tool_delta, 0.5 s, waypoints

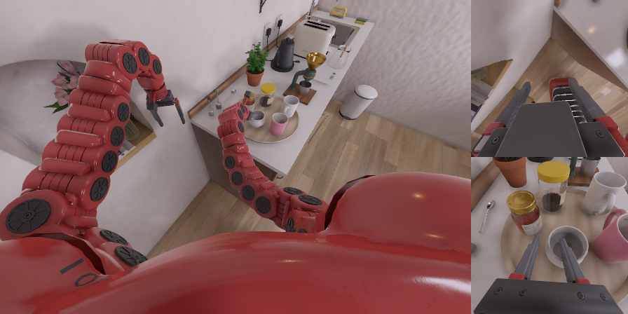R 86 601 630, 38 65 66, 83 7 -55, 40. L -266 491 464, 0 100 0, 98 0 17, 80. Camera 668, 0 86 51, 100 0 0

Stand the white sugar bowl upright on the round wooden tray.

R525498440 L500500500500500500500
